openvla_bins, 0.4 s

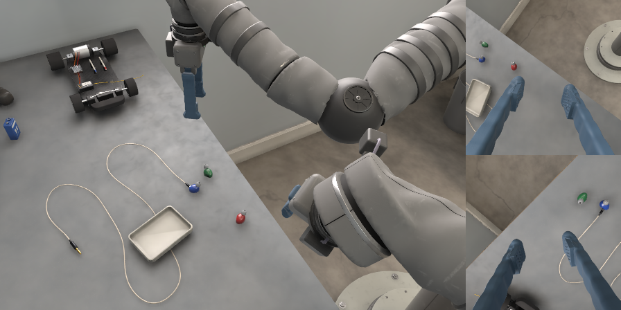R -80 -113 889, -2 67 74, -10 74 -67, 54. L 114 96 618, -2 19 98, 80 59 -10, 54. Camera 711, 2 -67 -74

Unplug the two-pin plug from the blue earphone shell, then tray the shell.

127 168 116 127 168 172 74 100 126 167 175 93 58 74
